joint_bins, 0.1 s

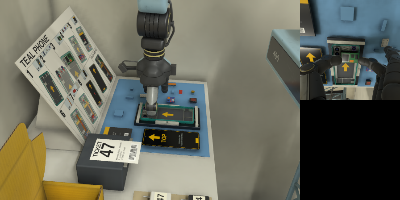R joints 15 46 -18 132 77 12 -7, 442 -235 32, -1 -2 -100, -11 -99 2, 40, tips 0 -33 158, 30 101 173, 0 31 160, -30 105 172. Torso joints 583. Camera 475 609 618, -2 -83 -55, -100 1 2

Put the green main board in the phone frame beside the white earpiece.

133 128 135 129 135 121 121 42 128 128 128 128 128 128 128 128 128 128 128 128 128
